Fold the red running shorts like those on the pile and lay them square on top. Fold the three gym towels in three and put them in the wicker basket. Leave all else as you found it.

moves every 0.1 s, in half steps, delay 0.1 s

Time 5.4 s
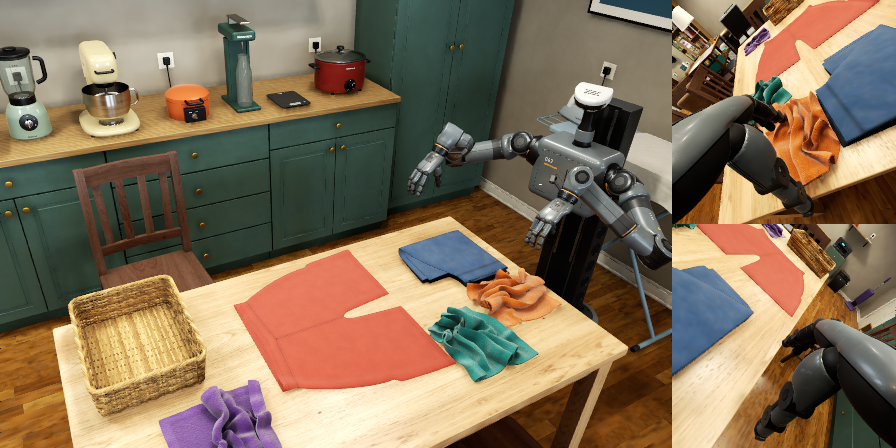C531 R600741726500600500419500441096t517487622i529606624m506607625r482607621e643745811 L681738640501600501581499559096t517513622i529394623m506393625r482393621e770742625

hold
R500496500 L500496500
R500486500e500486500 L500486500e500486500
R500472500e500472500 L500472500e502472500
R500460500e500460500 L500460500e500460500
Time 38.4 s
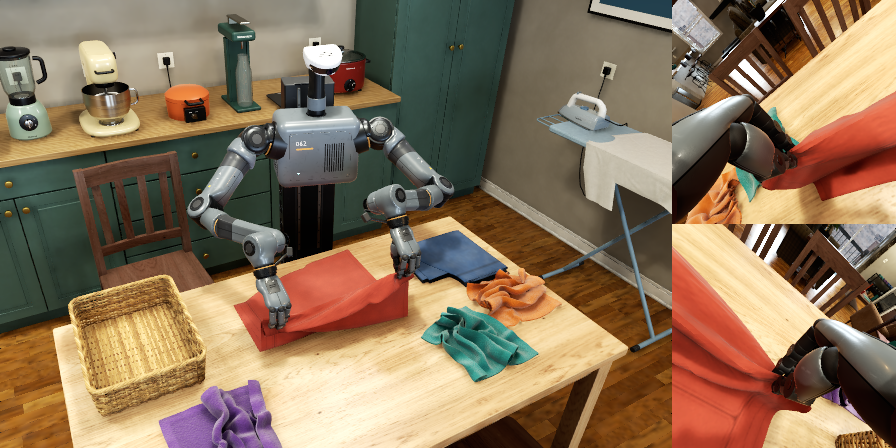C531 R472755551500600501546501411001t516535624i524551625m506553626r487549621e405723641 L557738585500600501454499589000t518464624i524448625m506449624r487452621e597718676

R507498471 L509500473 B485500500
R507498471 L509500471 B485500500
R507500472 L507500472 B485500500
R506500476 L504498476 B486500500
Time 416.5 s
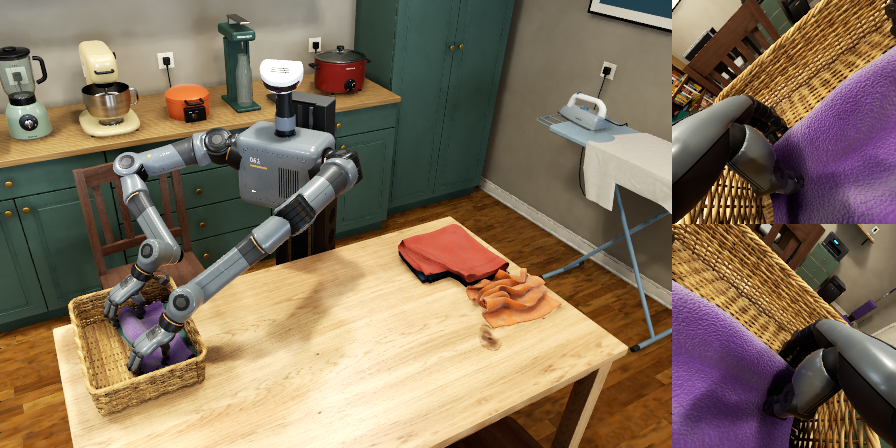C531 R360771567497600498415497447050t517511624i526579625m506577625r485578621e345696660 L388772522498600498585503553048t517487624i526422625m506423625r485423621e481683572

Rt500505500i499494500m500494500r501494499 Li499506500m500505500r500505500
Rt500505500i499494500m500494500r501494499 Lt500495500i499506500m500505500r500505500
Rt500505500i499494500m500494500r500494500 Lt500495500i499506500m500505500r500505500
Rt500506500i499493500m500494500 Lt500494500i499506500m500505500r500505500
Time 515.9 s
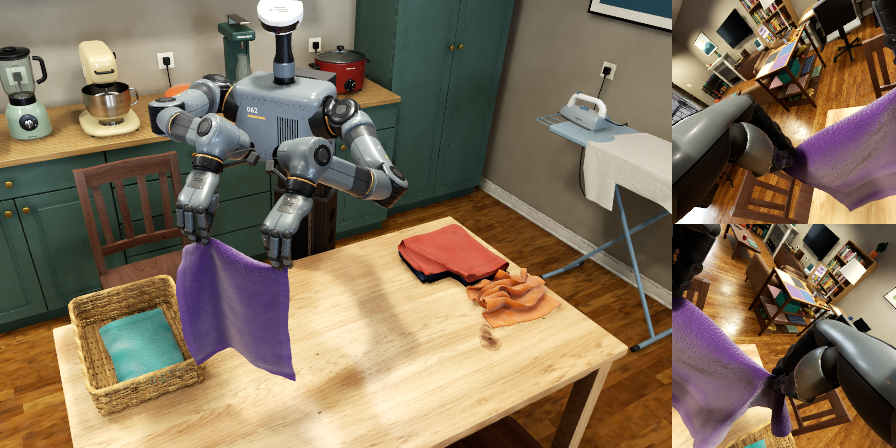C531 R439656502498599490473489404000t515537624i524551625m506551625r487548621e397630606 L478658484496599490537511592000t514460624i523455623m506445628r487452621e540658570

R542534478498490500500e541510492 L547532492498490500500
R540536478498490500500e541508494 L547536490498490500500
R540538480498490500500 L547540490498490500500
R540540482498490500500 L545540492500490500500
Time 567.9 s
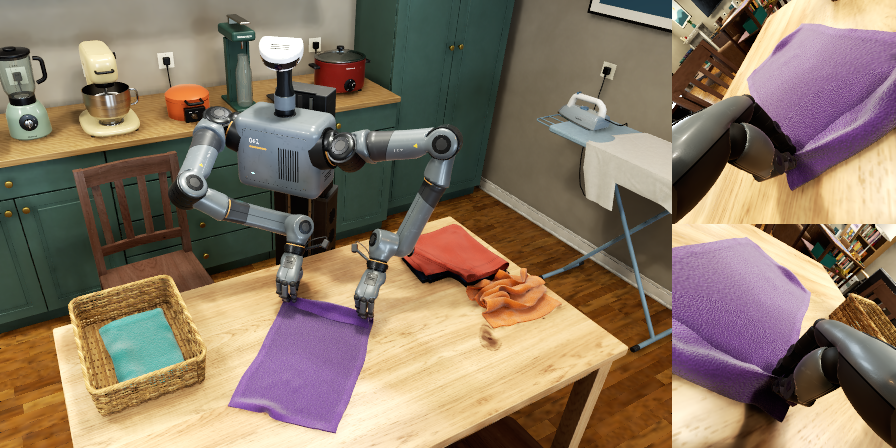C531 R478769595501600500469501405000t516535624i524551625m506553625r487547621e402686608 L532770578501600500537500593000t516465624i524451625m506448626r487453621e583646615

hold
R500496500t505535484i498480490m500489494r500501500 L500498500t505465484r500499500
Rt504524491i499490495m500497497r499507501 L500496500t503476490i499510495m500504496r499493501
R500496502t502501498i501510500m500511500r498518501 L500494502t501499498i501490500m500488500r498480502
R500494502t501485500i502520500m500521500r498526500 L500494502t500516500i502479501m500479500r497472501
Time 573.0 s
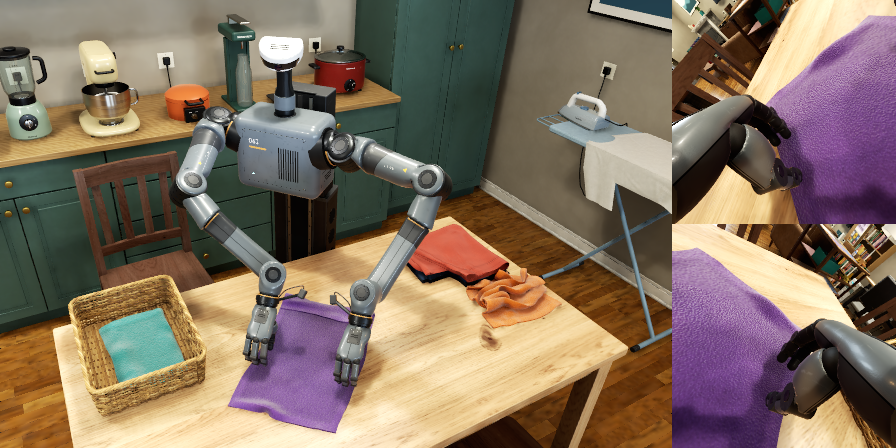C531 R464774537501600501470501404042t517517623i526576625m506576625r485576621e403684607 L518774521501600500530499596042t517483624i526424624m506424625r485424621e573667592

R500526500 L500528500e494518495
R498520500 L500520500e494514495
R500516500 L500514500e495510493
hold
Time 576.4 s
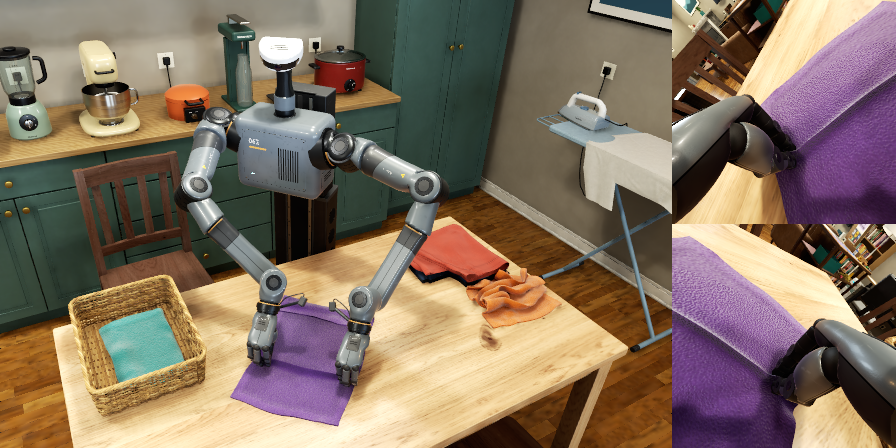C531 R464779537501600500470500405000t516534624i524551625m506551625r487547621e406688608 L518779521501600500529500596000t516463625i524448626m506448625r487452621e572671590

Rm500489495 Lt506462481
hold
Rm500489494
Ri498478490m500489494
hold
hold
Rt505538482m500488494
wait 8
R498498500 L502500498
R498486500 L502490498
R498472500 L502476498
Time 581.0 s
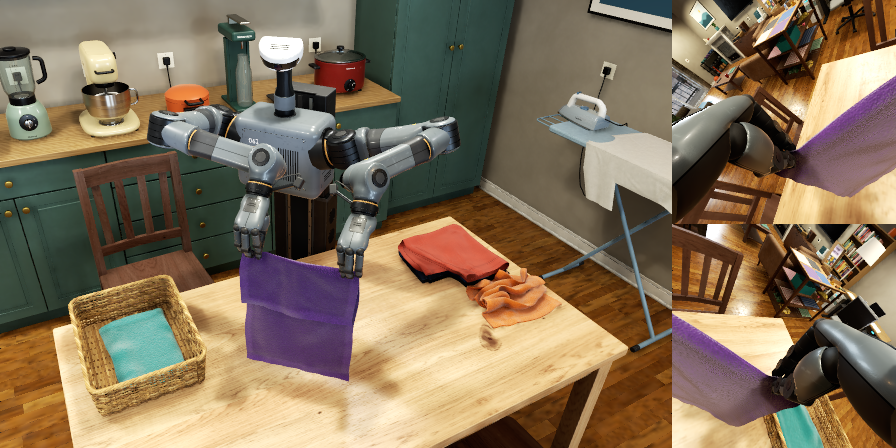C531 R461684533500600498470498405000t516534624i524550625m506551625r487547621e392640610 L515685517499600497529503596000t516463625i524448626m506448625r487452621e580640612

R495452491 L495452491
R495464493 L495466493
R496476496 L497476494
R498488498 L500488498
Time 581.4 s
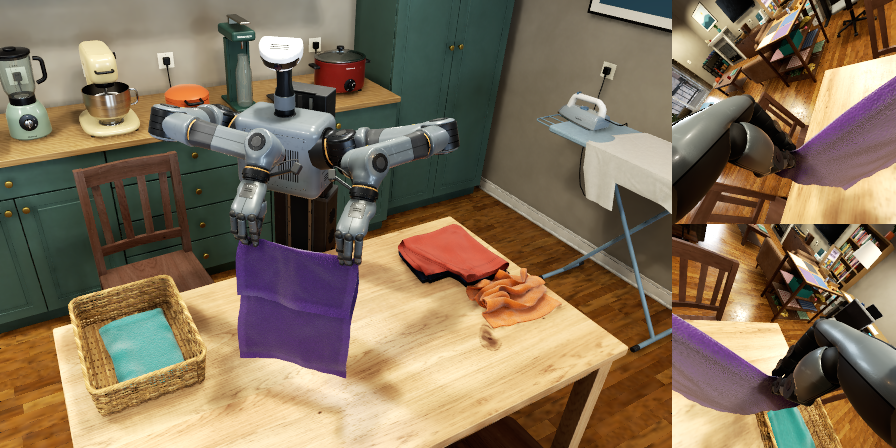C531 R460675531500600497470497405000t516534624i524550625m506551625r487547621e393636611 L513676515499600497529503596000t516463625i524448626m506448625r487452621e579639610

hold
L500498500
hold
hold
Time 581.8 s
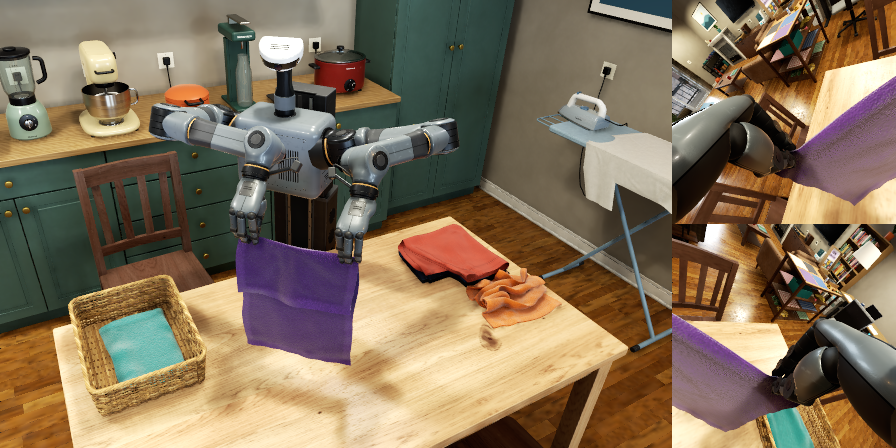C531 R460674531500600497470497405000t516534624i524550625m506551625r487547621e394635611 L513675515499600497529503596000t516463625i524448626m506448625r487452621e578639609

hold
hold
hold
hold
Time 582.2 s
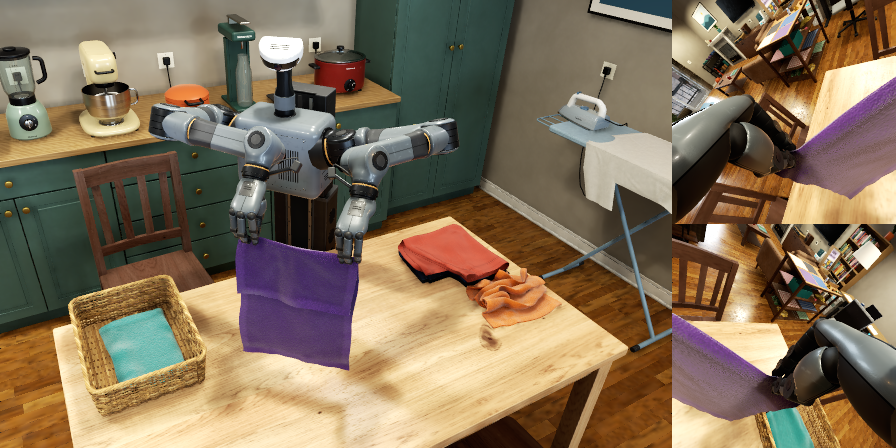C531 R460674531500600497470497405000t516534624i524550625m506551625r487547621e394635611 L513675514499600497529503596000t516463625i524448626m506448625r487452621e578639609

hold
hold
hold
hold
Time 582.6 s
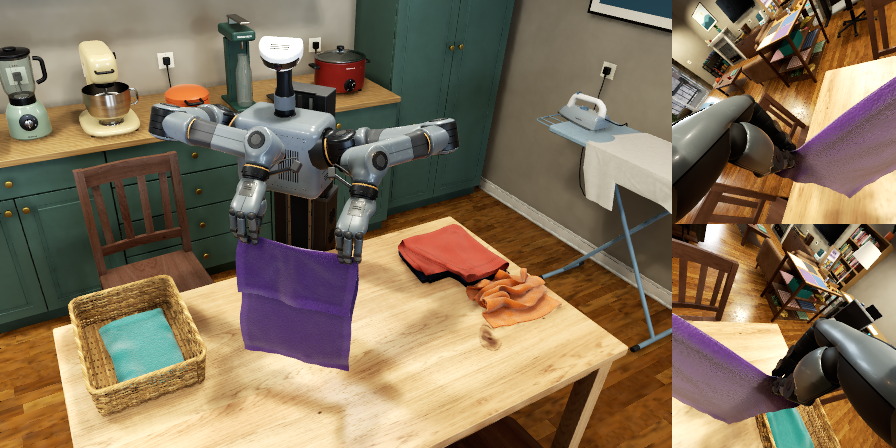C531 R460674531500600497470497405000t516534624i524550625m506551625r487547621e394635611 L513675514499600497529503596000t516463625i524448626m506448625r487452621e578639609

hold
hold
hold
hold
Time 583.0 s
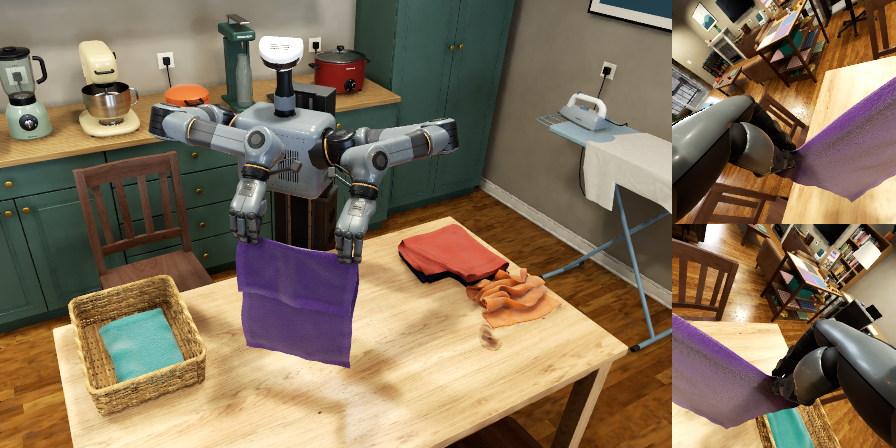C531 R460674531500600497470497405000t516534624i524550625m506551625r487547621e394635611 L513675514499600497529503596000t516463625i524448626m506448625r487452621e578639609

hold
hold
hold
hold
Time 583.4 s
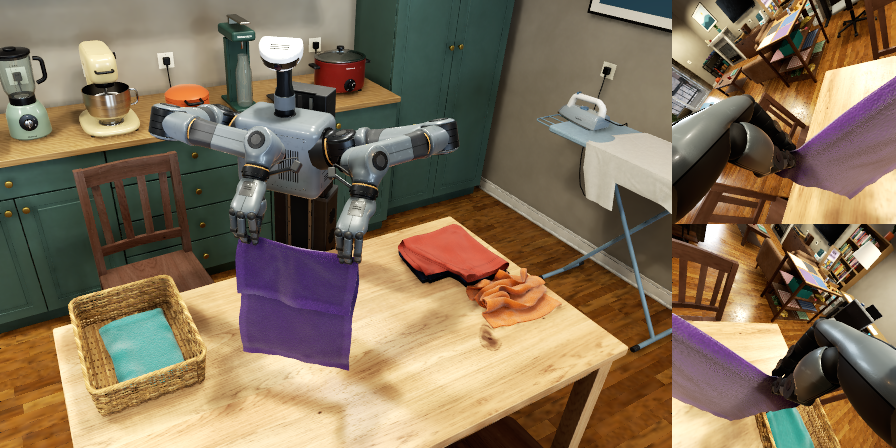C531 R460674531500600497470497405000t516534624i524550625m506551625r487547621e394635611 L513675514499600497529503596000t516463625i524448626m506448625r487452621e578639609

hold
hold
hold
hold
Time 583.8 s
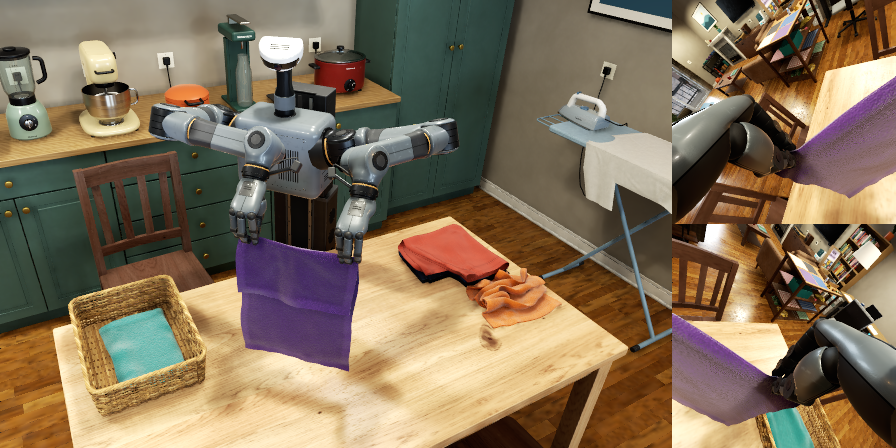C531 R460674531500600497470497405000t516534624i524550625m506551625r487547621e394635611 L513675514499600497529503596000t516463625i524448626m506448625r487452621e578639609

hold
hold
hold
hold
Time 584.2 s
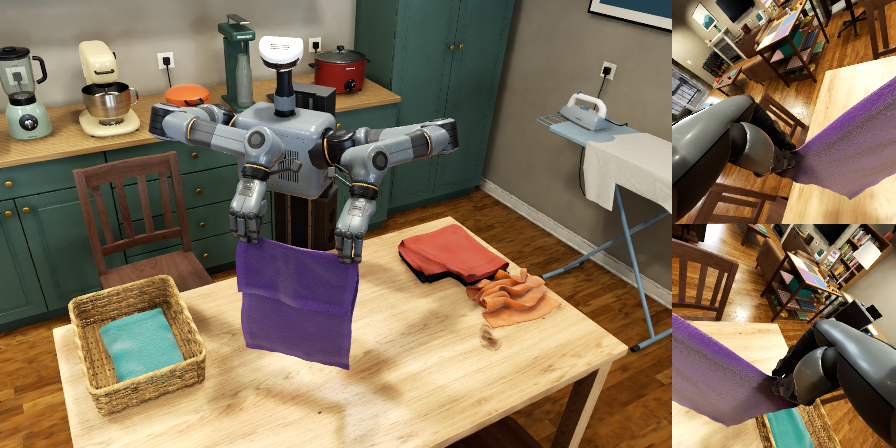C531 R460674531500600497470497405000t516534624i524550625m506551625r487547621e394635611 L513675514499600497529503596000t516463625i524448626m506448625r487452621e578639609

hold
hold
hold
hold
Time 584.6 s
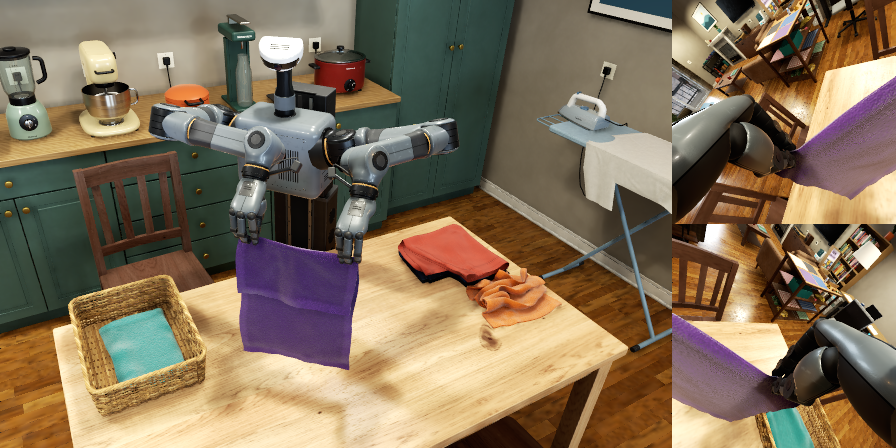C531 R460674531500600497470497405000t516534624i524550625m506551625r487547621e394635611 L513675514499600497529503596000t516463625i524448626m506448625r487452621e578639609

hold
hold
hold
hold
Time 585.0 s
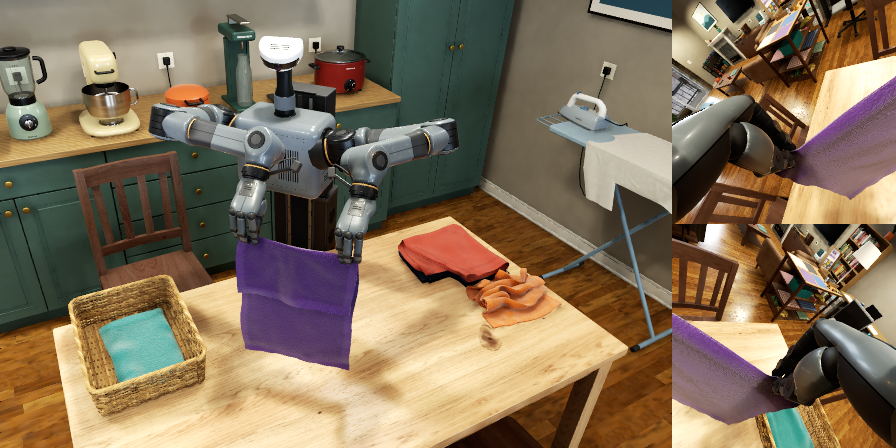C531 R460674531500600497470497405000t516534624i524550625m506551625r487547621e394635611 L513675514499600497529503596000t516463625i524448626m506448625r487452621e578639609

hold
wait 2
R496490502 L498492502
R492480503 L494482501498502500500
R487470505498502500500 L488472501
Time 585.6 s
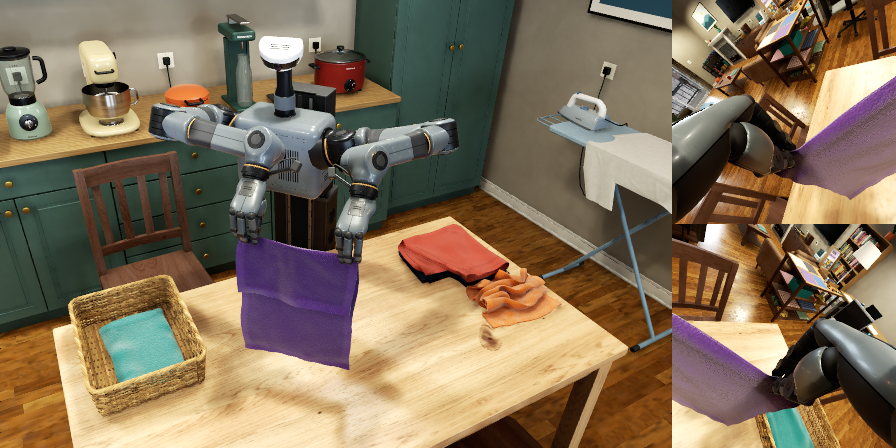C531 R459673531500600497470497405000t516534624i524550625m506551625r487547621e393635611 L513675515499600497529503596000t516463625i524448626m506448625r487452621e578639609

R483464508498504500500 L484464502498502500500
R479458510500504500500 L478458504500504500500
R475454514500506502500 L472452503500506500500
R470456515498506502500e484476517 L468456503498506500500
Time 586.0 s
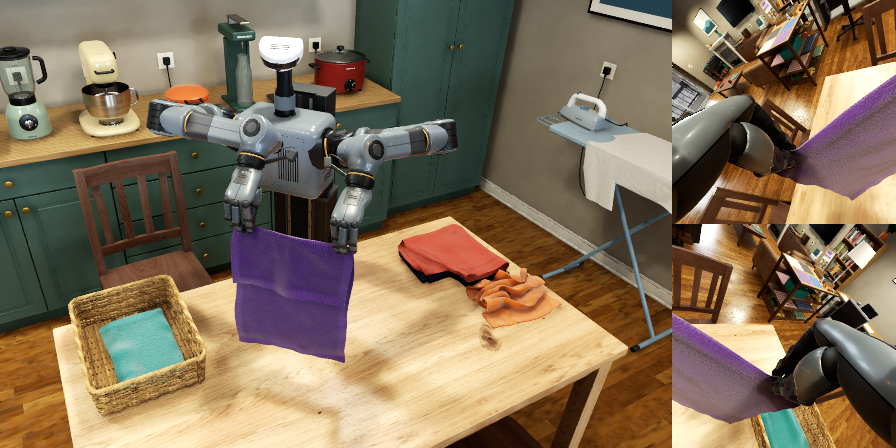C531 R456666532500600496468496405000t516534624i524550625m506551625r487547621e392633613 L510667515499600496531504595000t516463625i524448626m506448625r487452621e577639607

R470460517498506500500e482476518 L465462505498506500500
R466468517500508500500 L463468505498508500500
R466474519500508500500 L459474504498510502500
R464480523498510502500 L455480506498510502500e486490483
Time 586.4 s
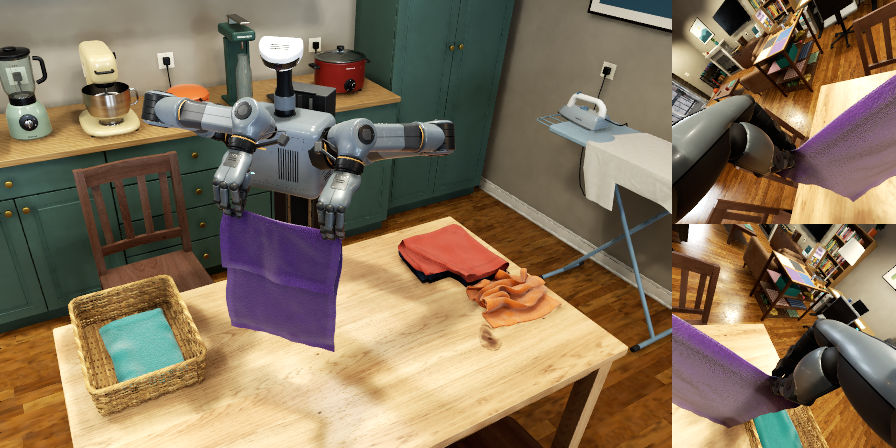C531 R450658536499600495463495407000t516534624i524550625m506551625r487547621e388628617 L502659515499600495536505593000t516463625i524447626m506448625r487452621e574638602

R459482526498512502500 L451482506498510502500
R455482528500512502500 L447482507498512500500
R455484530500512500500 L445486509498512500500
R455488530498510500500 L445488509498512502500
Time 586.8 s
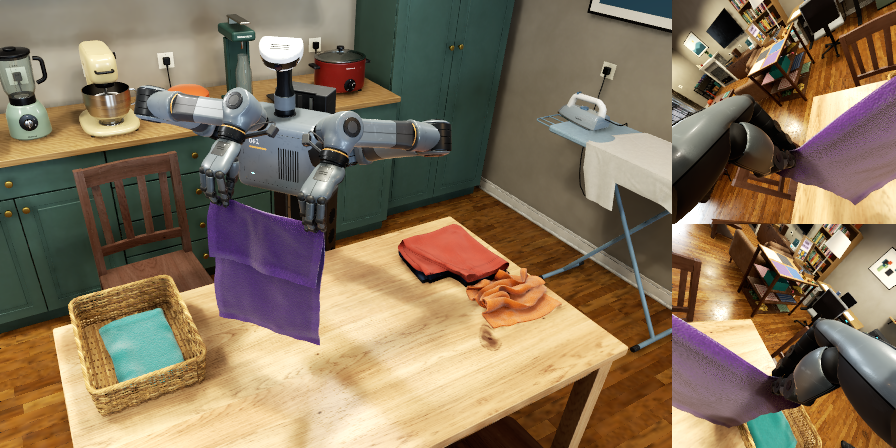C531 R441654541497600494456493411000t516534624i524550625m506551625r487547621e382627621 L492655517498600494543507590000t516463625i524447626m506448625r487452621e571636597

R455490530498510502500 L443490507498512502500
R455492530500512502500e471492527 L443492507498512502500
R457496528500512500500e473492528 L445494507498512502500
R459496526500512500500 L447496507500512502500
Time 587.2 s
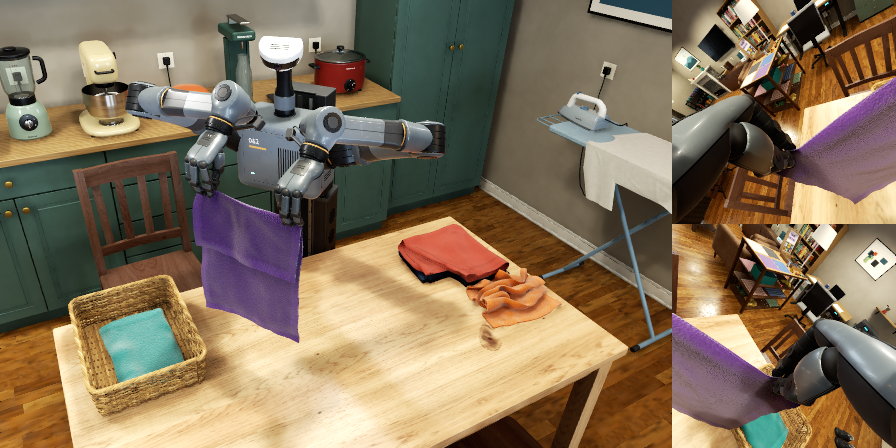C531 R432651547496600493448492415000t516534624i524550625m506551625r487547621e375626627 L480653518496600492551508586000t516463625i524447626m506448625r487452621e566635592

R459496526500512502500 L447496507500512500500
R459496526500512502500 L445496507498512500500e474490479
R460498524500512500500 L445496507498512502500
R460498524500512500500 L447498507500512502500
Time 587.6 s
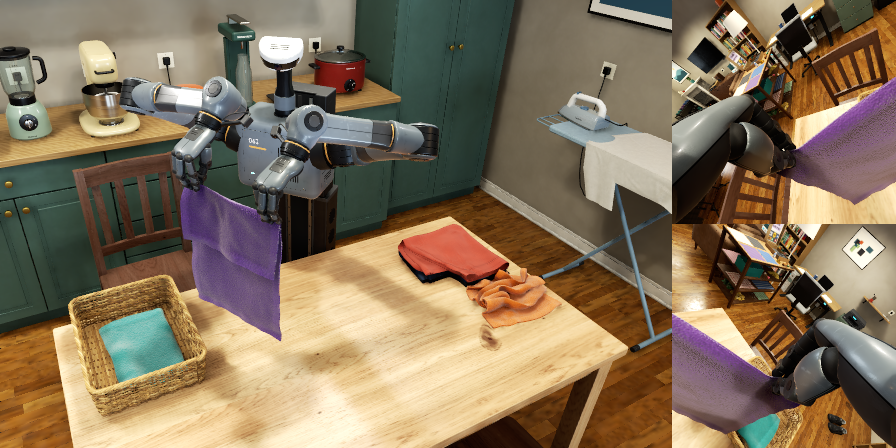C531 R423651553495600492441491420000t516534624i524550625m506551625r487547621e369625632 L468652519495600492558509581000t516463625i524447626m506448625r487452621e560634586

R460498524500512502500 L447500505500512500500
R460498522500512502500 L445498505498512500500
R460500520500510502500 L445498505498510502500
R460498520500510500500 L445498505498510502500
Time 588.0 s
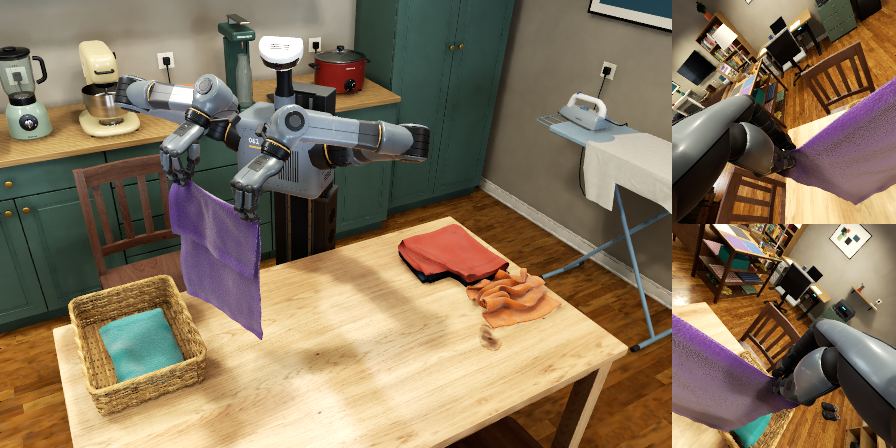C531 R414650558494599492434490425000t515534624i524550625m506551625r487547621e364626637 L456652521494600492565510575000t516463625i524447626m506448625r487452621e553633581

R460498522500510500500 L447500505498510502500
R460500522500510502500 L447500507498510502500
R460500520498510502500e483498531 L447500507498510502500
R460498518498510502500 L447498505498510502500e465494487
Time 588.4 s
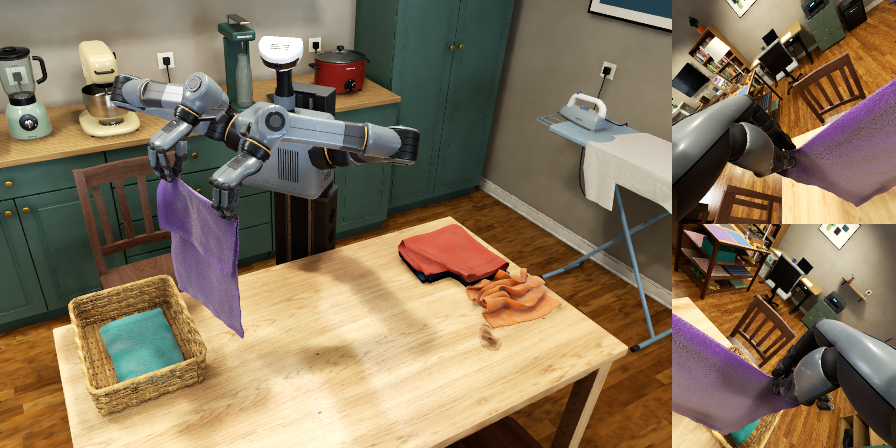C531 R405650562492599492429489430000t515534624i524550625m506551625r487547621e360627643 L445652522492599492571511570000t516463625i524447626m506448625r487452621e546633577

R460498516500510502500 L447498505498510502500e465494487
R458500516500510502500 L445500505500510504500e463500485
R459500514498510502500 L446502501500508504500e461498486
R459500512500508502500 L446500501498508502500
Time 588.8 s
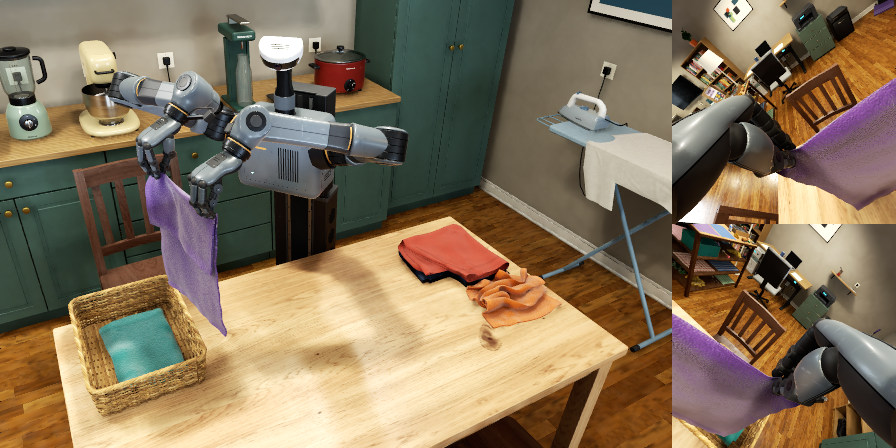C531 R396650566491599492424487436000t515534624i524550625m506551625r487547621e356627649 L433652523490599491575513564000t516463625i524447626m506448625r487452621e538632574

R459500510500508502500 L446498501498510502500
R459500510500508502500 L448500501498510502500
R461500510500508502500 L448502499498508502500
R459500508500510500500 L446500497498508502500
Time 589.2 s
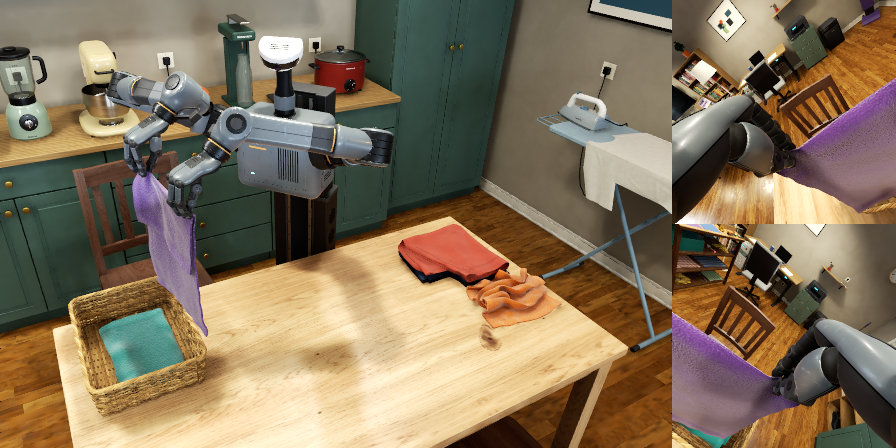C531 R388650568489599492421486441000t515534624i524550625m506551625r487547621e353628654 L421652523489599491579514559000t516463625i524447626m506448625r487452621e528632571

R459500506498510500500 L446500497498508504500
R457500504498508502500 L446500495498508504500
R459502504500508502500 L446500493498508502500
R458500502500508502500 L446500493498508504500
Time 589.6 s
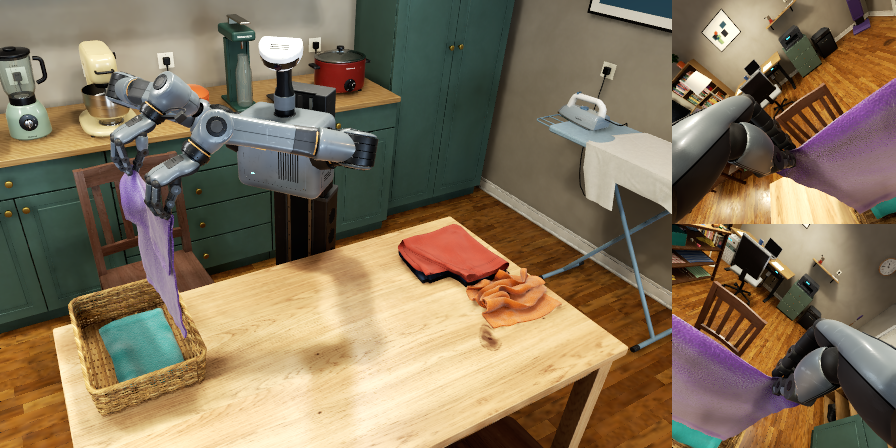C531 R379651569488599491417485446000t515534624i524550625m506551625r487547621e351630658 L409652522486599491582517554000t516463625i524447626m506448625r487452621e518633569

R458500500498506502500 L446500493497506506500
R456500500498506502500 L448502493497504506500e454500502
R456500498498506504500 L448500493497506506500
R456502496500504504500 L449500491495506506500
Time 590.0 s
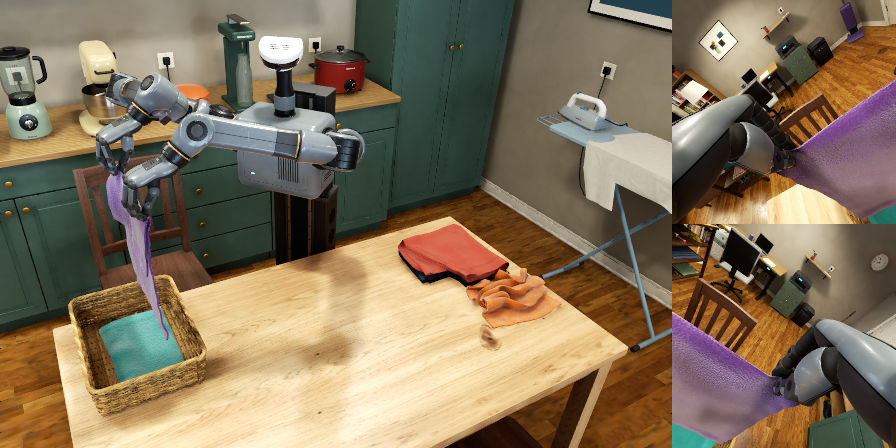C531 R369651569486599491414484451000t515534624i524550625m506551626r487547621e350632661 L398652520483598490584520550000t516462625i524447626m506448625r487452621e507634569

R455502492500504504500 L449502485495506506500
R455502486498504504500 L450502481495504506500
R457504482495504506500e500500504 L452504477495502510500
R458506480495502508500 L454504478493500511500
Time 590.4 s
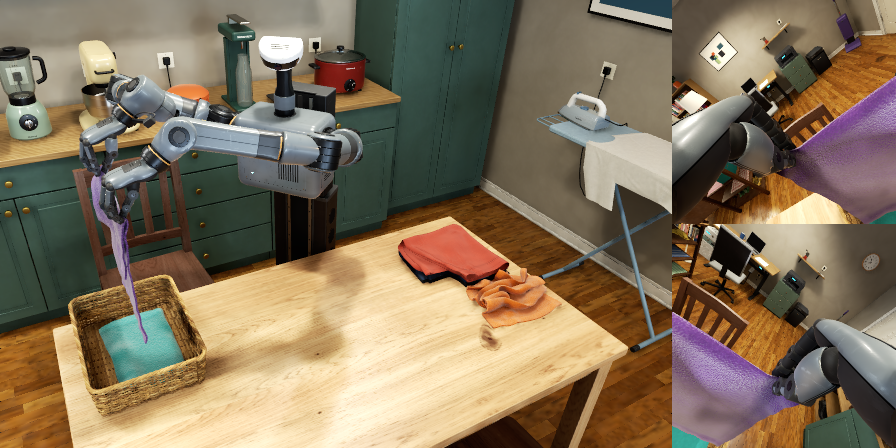C531 R360651567483598491413481454000t515534624i524550625m506551626r487547621e349633662 L386653517479597488586524546000t516462625i524447626m506448625r487452621e496636571

R458506478495500510500 L458506476493500513500
R462506480495500510500 L464508479493500511500
R465508483495500508500 L469510483495500510500
R473506487497500506500 L475506488495500508500
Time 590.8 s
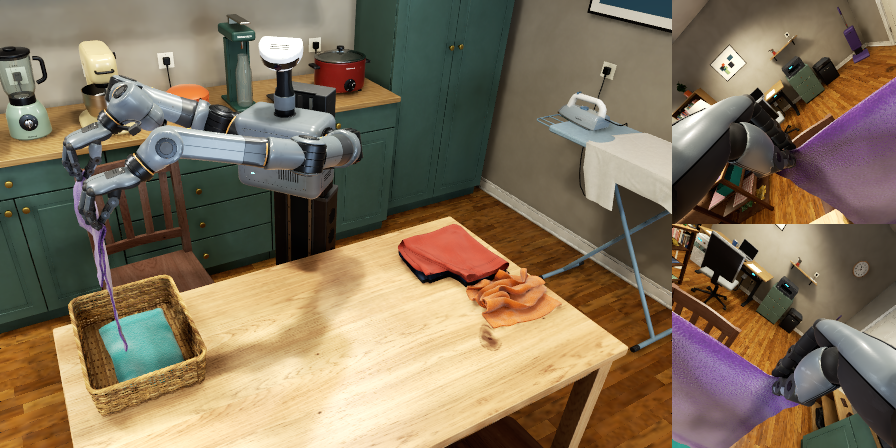C531 R351653562478597488414475455000t515534624i524550625m506551626r487547621e348634662 L377654512471594484583533544000t516462624i524447626m506448625r487452621e487640572

R483504492498500504500 L483504490497500506500
R492502495
hold
L502498500
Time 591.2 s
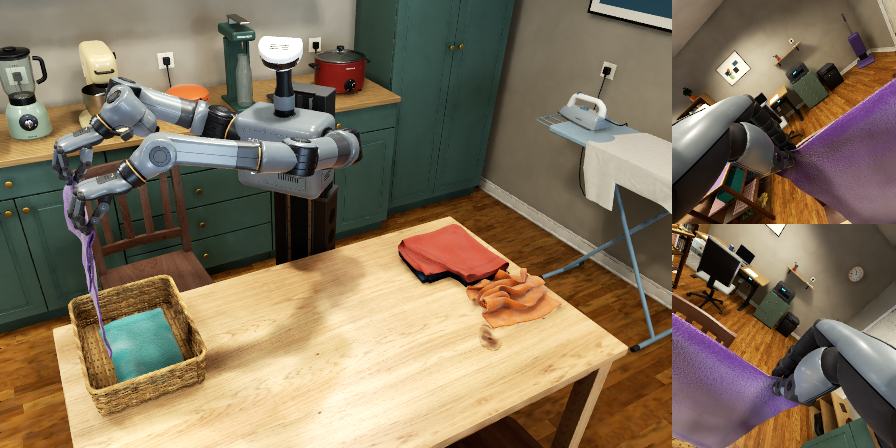C531 R346654560475596486415472455000t515534624i524550625m506551626r487547621e348635662 L372655510467593483582537544000t516462624i524447626m506448625r487452621e483642574

hold
hold
R500498502
hold
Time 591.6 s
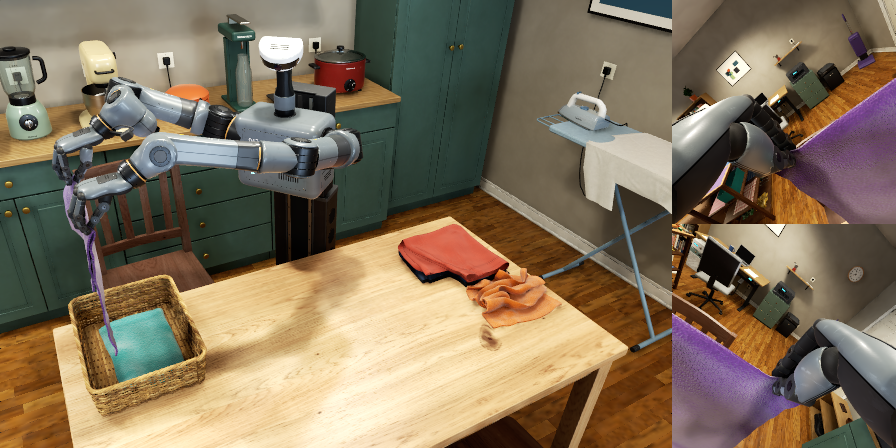C531 R346654560475596486415471455000t515534624i524550625m506551626r487547621e348635662 L373655510467593483582537544000t516462624i524447626m506448625r487452621e483642574

R502506502e500506500 L502506500e502502500
R502520500e500520500 L502520500e502518500
R500538500e500536500 L500538500e502536498
R498550500e498542502 L500552498e504544496
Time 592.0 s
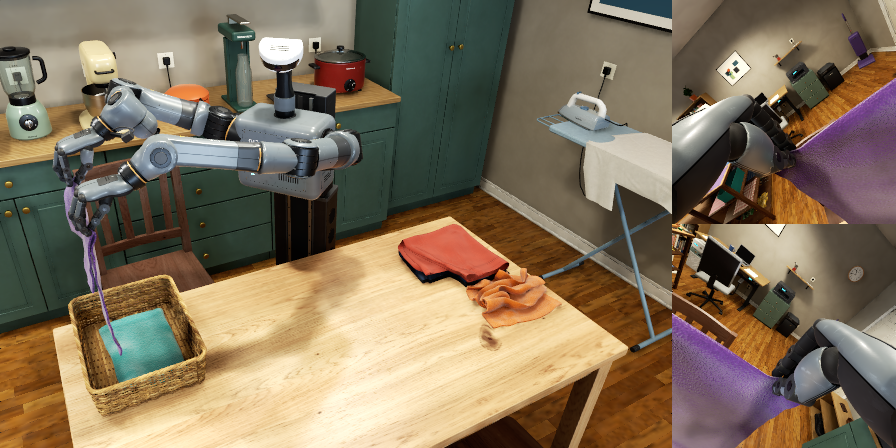C531 R346656560475596486415471456000t515534624i524550625m506551626r487547621e348637662 L373657511467593482582537544000t516462624i524447626m506448625r487452621e483643574

R498546500e500540502 L500546498e504540498
R500542500e500540500 L500540500e502540498
R502534502e500538500 L502534502e500538500
R502534502e500538500 L502536502e500538500
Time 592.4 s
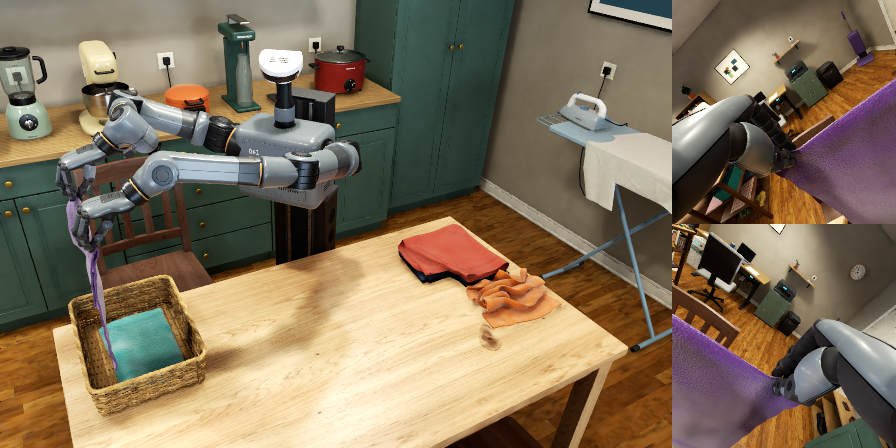C531 R346666560475596486415472456000t515534624i524550625m506551626r487547621e348646662 L373667510467593483582537544000t516462624i524447626m506448625r487452621e484652573

R500532502e502536500 L500532500e500536502
R500522500e502530498 L500520500e495528506
hold
hold
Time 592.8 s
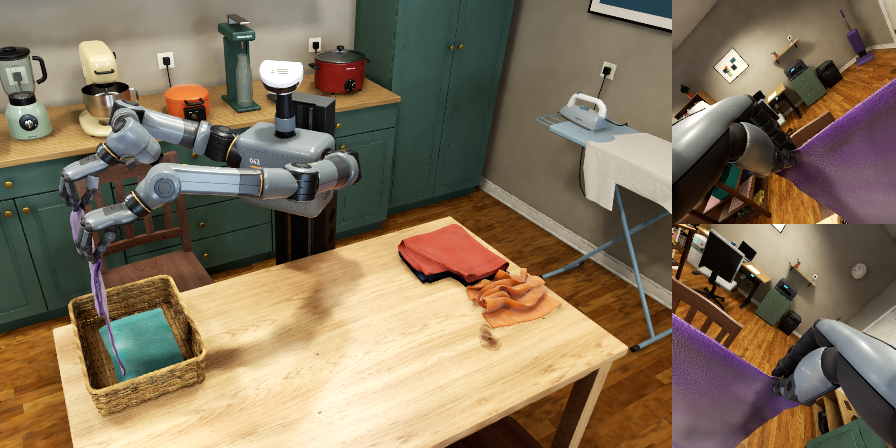C531 R346673560475596486415472456000t515534624i524550625m506551626r487547621e348653662 L373674510467593483582537544000t516462624i524447626m506448625r487452621e483659574

hold
hold
hold
L500502498
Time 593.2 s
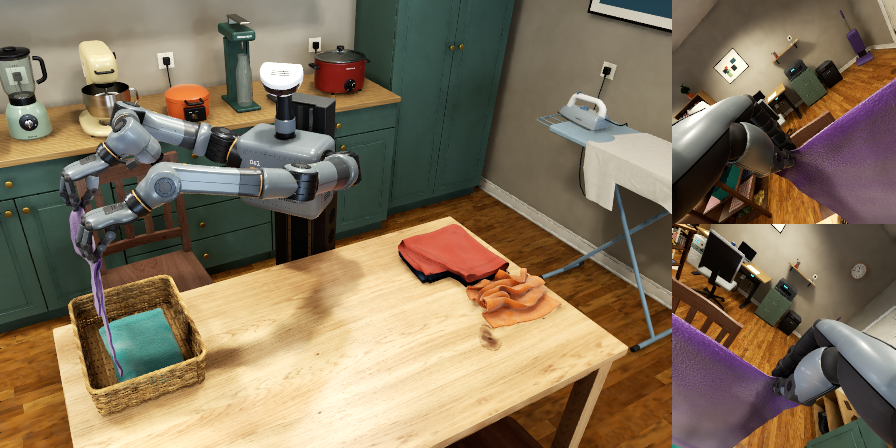C531 R346672560475596486415471456000t515534624i524550625m506551626r487547621e348654662 L373674511467593482582537544000t516462624i524447626m506448625r487452621e483660574

hold
hold
hold
hold
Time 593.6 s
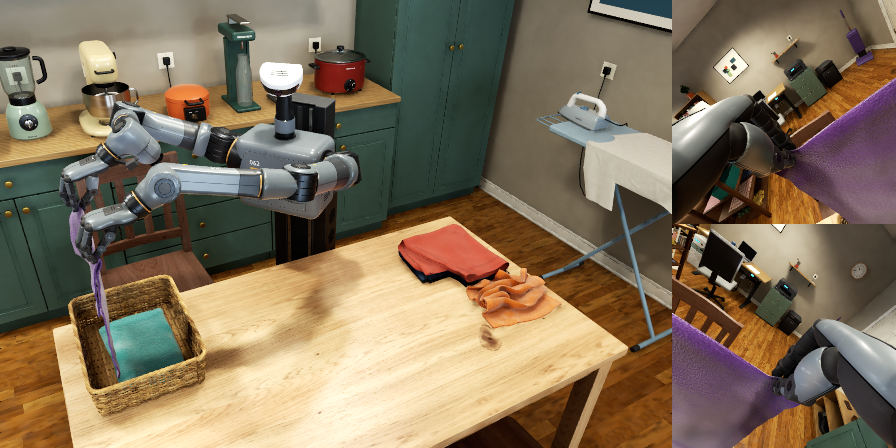C531 R346672560475596486415472456000t515534624i524550625m506551626r487547621e348654662 L373674510467593483582537544000t516462624i524447626m506448625r487452621e483660574

hold
hold
hold
hold
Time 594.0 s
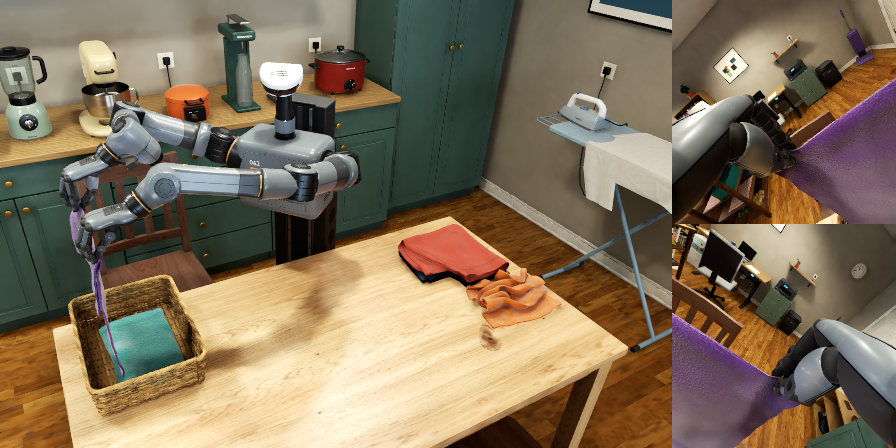C531 R346673560475596486415472456000t515534624i524550625m506551626r487547621e348654662 L373674510467593483582537544000t516462624i524447626m506448625r487452621e483660574

hold
hold
hold
hold
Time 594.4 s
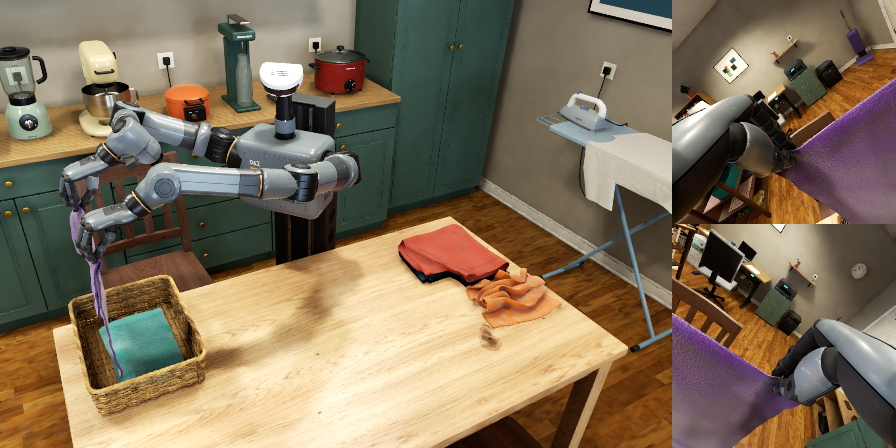C531 R346672560475596486415472456000t515534624i524550625m506551626r487547621e348654662 L373674510467593483582537544000t516462624i524447626m506448625r487452621e483660574

hold
hold
hold
hold
